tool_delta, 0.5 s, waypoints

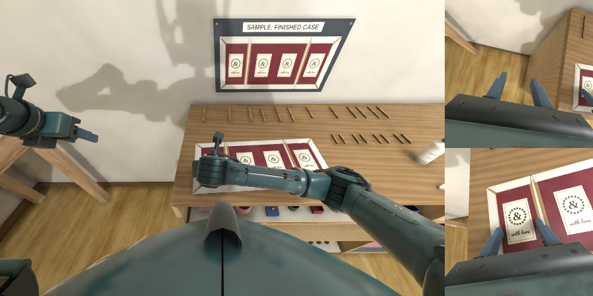R -32 462 331, -5 79 62, 100 1 6, 69. L -375 309 314, -1 86 51, 100 1 1, 50. Base. Head 0 48. Camera 484, 0 74 67, 100 0 0

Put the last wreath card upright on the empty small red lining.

R539502448500500500500 B500500500 E500500
